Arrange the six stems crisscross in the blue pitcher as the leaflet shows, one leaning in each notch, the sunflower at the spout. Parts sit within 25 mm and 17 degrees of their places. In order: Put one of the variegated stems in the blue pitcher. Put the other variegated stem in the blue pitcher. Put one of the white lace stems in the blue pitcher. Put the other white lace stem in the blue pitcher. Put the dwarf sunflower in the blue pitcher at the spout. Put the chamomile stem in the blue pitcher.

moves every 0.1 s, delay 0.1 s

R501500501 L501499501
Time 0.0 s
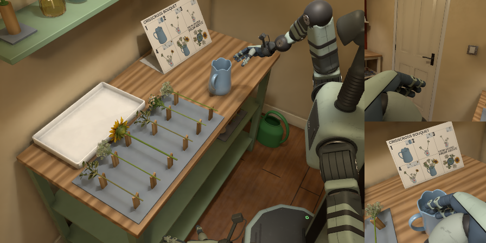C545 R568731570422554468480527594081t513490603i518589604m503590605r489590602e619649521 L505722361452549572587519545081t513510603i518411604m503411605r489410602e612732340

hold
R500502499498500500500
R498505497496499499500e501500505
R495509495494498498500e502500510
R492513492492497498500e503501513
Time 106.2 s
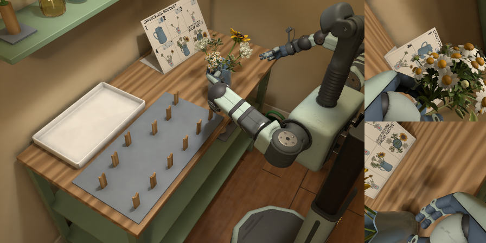C545 R603751606406518469490570571020t513523604i520556605m505555606r491534555e708721563 L546750588533464587584470455019t512477604i520445606m505445605r492466555e539712489

hold
hold
hold
L499499498
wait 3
L496503492
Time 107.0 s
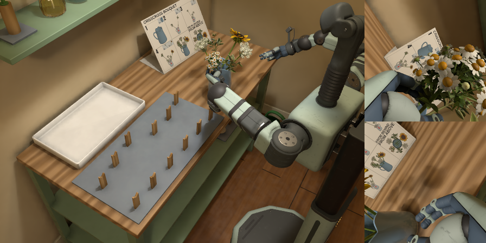C545 R603751606406518469490570571020t513523604i520556605m505555606r491534555e708721563 L546750588533464587584470455019t512477604i520445606m505445605r492466555e539712489

L491506483
L484505474499500500500
L480500467498500500500
L477491461496499500500
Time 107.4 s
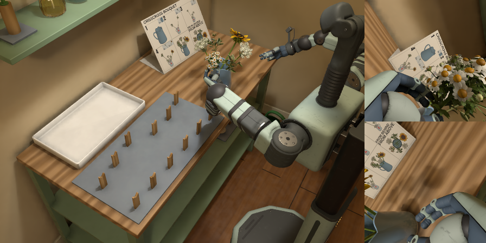C545 R603751607406517469490570571020t513523604i520556605m505555606r491534555e708721563 L542752582533465587584469456020t512477604i520445606m505445605r492466555e537711487

L475482457494499500500
L474477455494499500500
L472477455495499499500
L471478459498499499500e489472470
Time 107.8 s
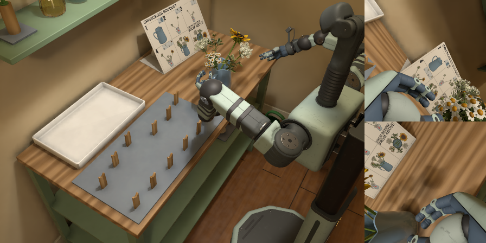C545 R603751606406517469490570571020t513523604i520556605m505555606r491534555e708721563 L532746566532472590585466459020t512477604i520445606m505445605r492466555e530698477

L468477463501499499500e490480472
L465475473505500500500
L464473483509502501500
L471475491508502501500
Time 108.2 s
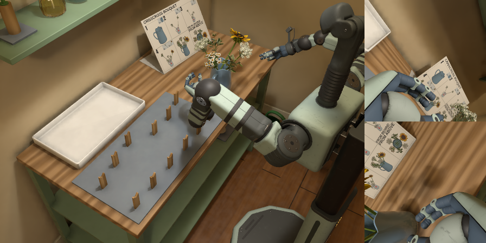C545 R603750606406517469490570571020t513523604i520556605m505555606r491534555e708721563 L519737552531471591585465460020t512477604i520445606m505445605r492466555e526689465

L480480496505501501500
L491487498
hold
hold
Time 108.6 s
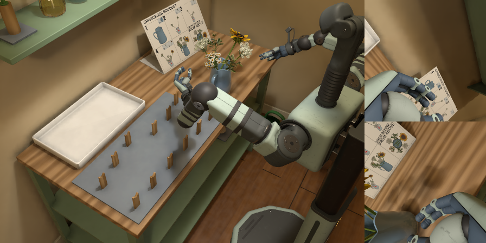C545 R602751606406518469490570571020t513523604i520556605m505555606r491534555e708721563 L510729550533464587584470456020t512477604i520445606m505445605r492466555e524688460

hold
hold
hold
hold
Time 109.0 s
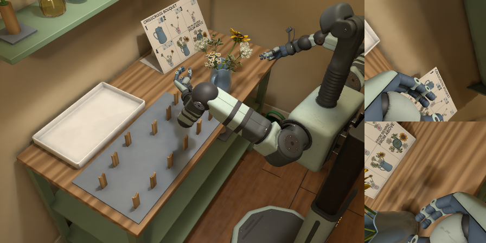C545 R603751606406518469490570571020t513523604i520556605m505555606r491534555e708721563 L510728550533464587584470456020t512477604i520445606m505445605r492466555e524688460

hold
hold
hold
hold
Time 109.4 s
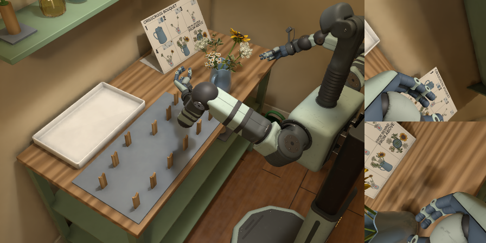C545 R603751606406518469490570571020t513523604i520556605m505555606r491534555e708721563 L510728550533464587584470456020t512477604i520445606m505445605r492466555e524688460

done
